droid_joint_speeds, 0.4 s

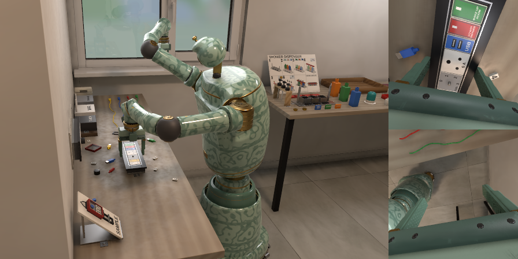R joints 134 10 64 101 11 129 13, 255 -570 296, 0 0 -100, 0 -100 0, 110. L joints 105 16 -93 92 122 -104 19, 521 25 37, 0 -1 -100, -100 0 0, 86. Torso joints 193. Base. Camera 714 1463 789, -29 -87 -40, -95 29 5

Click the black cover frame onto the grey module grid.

[0.00, 0.00, 0.00, 0.00, 0.00, 0.00, 0.00, 0.00, 0.00, 0.01, 0.00, 0.00, 0.01, 0.00, 0.01, 0.06, 0.000, 0.000, 0.000, 0.000]
